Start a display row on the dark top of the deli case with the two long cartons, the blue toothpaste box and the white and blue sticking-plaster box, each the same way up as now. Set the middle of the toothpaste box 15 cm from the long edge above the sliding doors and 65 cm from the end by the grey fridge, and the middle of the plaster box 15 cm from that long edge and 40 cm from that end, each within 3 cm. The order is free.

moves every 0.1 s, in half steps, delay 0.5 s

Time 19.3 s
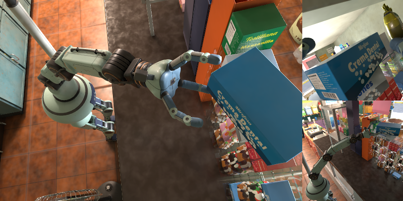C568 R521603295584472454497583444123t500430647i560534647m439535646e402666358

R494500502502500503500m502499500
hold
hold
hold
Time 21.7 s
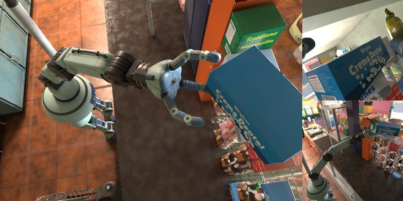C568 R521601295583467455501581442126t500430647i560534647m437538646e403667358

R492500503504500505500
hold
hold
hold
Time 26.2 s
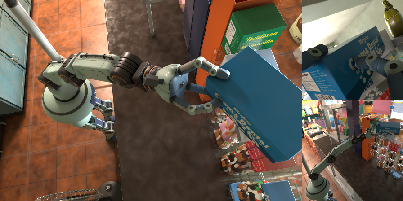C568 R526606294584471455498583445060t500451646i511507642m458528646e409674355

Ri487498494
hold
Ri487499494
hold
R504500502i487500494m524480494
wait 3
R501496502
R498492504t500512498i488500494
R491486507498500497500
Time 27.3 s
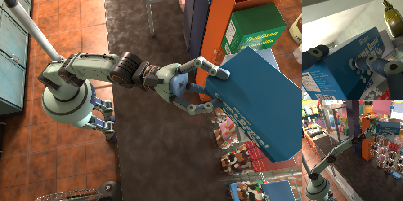C568 R526606294584471455498583444060t500451646i510509643m457528647e410674355

R481478512
R472474516
R466476519i493497497m523478494
R456480521
R447484526t499510499i495497498
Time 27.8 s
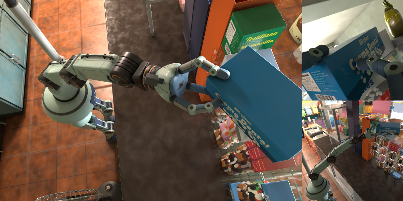C568 R526606294584472455498583444060t500452646i509510642m457529647e408673356

R437488533500500500500
R433492537501500502500
R427494539502500503500t499510499i496498498
R424496539
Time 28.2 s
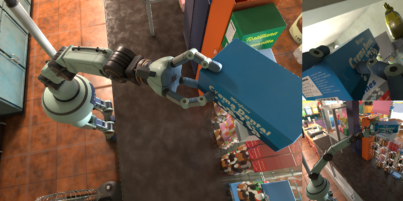C568 R520601298584471455498583444059t500453646i506512641m457530646e398662362

R424496539503500500500
R431498535504500502500
R448498528
R467498516500500500500t499511499i497499499
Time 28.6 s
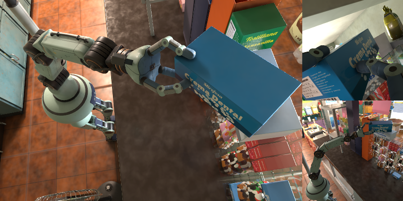C568 R506600305585472455497583444059t500453646i506511642m458530646e379650373

R485500507500500500500
hold
hold
R499496498
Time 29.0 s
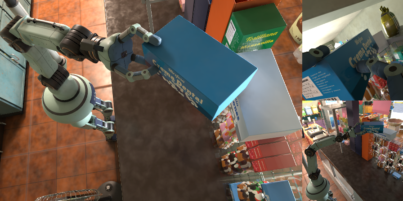C568 R492600313585475454495584446059t500453646i506511642m458530646e366646380

R497496500499500496500t499511498i497498498m522476493
hold
R496498501
R490502500
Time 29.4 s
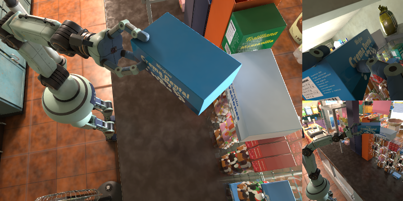C568 R487600315586477454494584446059t500453646i507511642m458531646e361645383

R481510502t499511499i497499499m520476494
R474520505
R472534506500500500500
R478558507504500505500
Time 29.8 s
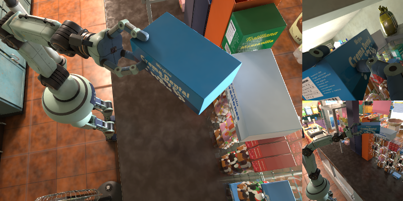C568 R487600315585476454494584446058t500453646i507511642m459530646e361645383

R488578507505500506500
R495594506506500508500
R499602508507498509500t499512499i498500499m520475494
R500602510506498511500
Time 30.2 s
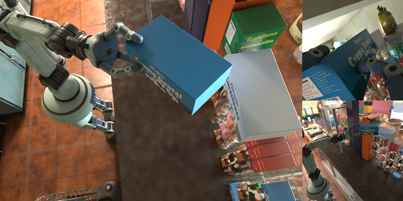C568 R483603316585476453494584446058t500453646i507511643m459530646e357644385

R500598510506498511500
R499594511507498509500
R497582512506500508500
R494564515504502505500
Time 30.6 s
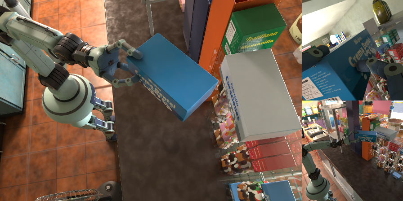C568 R481622318587484453488585449058t500452646i507511643m459530646e350644389

R491548517504506502500
R488534517503508500500t499512498m519474493
R486534521503508500500
R484538525506510501500
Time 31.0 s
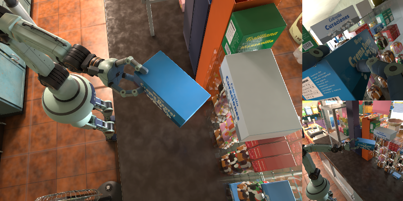C568 R480644320588494453481586453059t500453646i507511643m459530646e347644390

R480546530507514502500
R476558534505518504500
R471572538506522505500
R469582542509524505500t499513499i499500500
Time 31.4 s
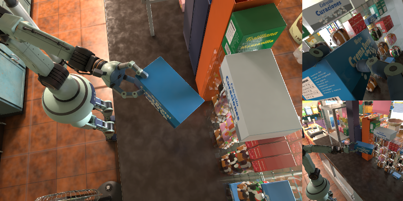C568 R478655324586498449477587456058t500453646i507511642m459530646e345644391

R466586544511524507500
R464588545511524507500
R464588548509526505500
R465588550508526507500
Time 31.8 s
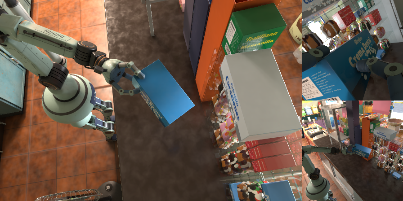C568 R473667331580503440469588463058t500453646i507511642m459530646e341644391

R468586547508524507500
R468588547508524507500
R473582541506522505500
R480574530505516504500
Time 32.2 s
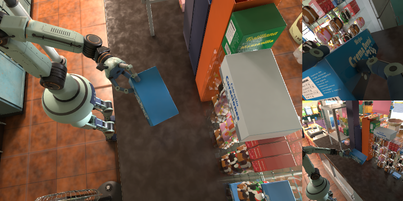C568 R464687340567513427457587477059t500453646i507511643m459530646e342644387

R488566520503510500500
R495558509
R500548503499502498500
R501540502
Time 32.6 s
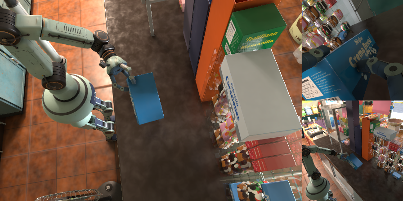C568 R456707350551521417448585490059t500453646i507512643m459530646e352644387

R500534500
R498530501
R500530500t499513498m521473493
R502532499
